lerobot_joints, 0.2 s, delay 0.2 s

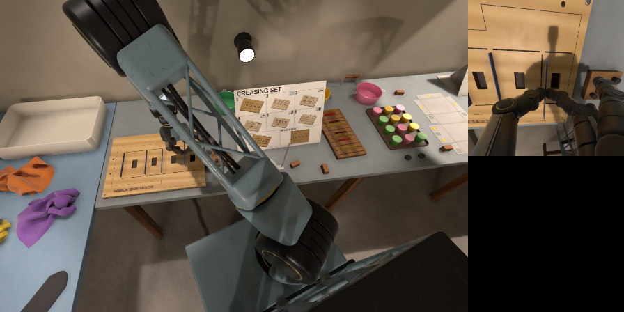R joints -29 46 -19 110 19 33 106, 636 131 80, -8 -8 -99, -30 -95 10, 0, tips 0 -12 175, 30 96 176, 0 8 177, -30 95 176. Torso joints 584. Base. Head -25 56. Camera 5 174 923, 50 -24 -83, -42 -91 0
{"j1.pos": -29.1, "j2.pos": 45.9, "j3.pos": -18.8, "j4.pos": 110.1, "j5.pos": 19.1, "j6.pos": 32.8, "j7.pos": 105.8, "grip.pos": 0, "thumb_x.pos": 0.0, "thumb_y.pos": -12.1, "thumb_z.pos": 175.1, "index_x.pos": 30.3, "index_y.pos": 96.4, "index_z.pos": 176.1, "middle_x.pos": 0.0, "middle_y.pos": 7.7, "middle_z.pos": 176.8, "ring_x.pos": -30.3, "ring_y.pos": 94.6, "ring_z.pos": 175.9, "t1.pos": 583.9, "forward.pos": 0.0, "left.pos": 0.0, "turn_left.pos": 0.0, "pan.pos": -25.0, "tilt.pos": 56.3}

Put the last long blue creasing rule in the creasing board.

{"j1.pos": -28.7, "j2.pos": 47.1, "j3.pos": -18.1, "j4.pos": 110.0, "j5.pos": 19.7, "j6.pos": 31.2, "j7.pos": 105.4, "grip.pos": 0, "thumb_x.pos": 0.0, "thumb_y.pos": -1.7, "thumb_z.pos": 170.4, "index_x.pos": 30.3, "index_y.pos": 96.1, "index_z.pos": 176.2, "middle_x.pos": 0.0, "middle_y.pos": -7.3, "middle_z.pos": 169.9, "ring_x.pos": -30.3, "ring_y.pos": 95.2, "ring_z.pos": 176.0, "t1.pos": 583.9, "forward.pos": 0.0, "left.pos": 0.0, "turn_left.pos": 0.0, "pan.pos": -25.0, "tilt.pos": 56.3}
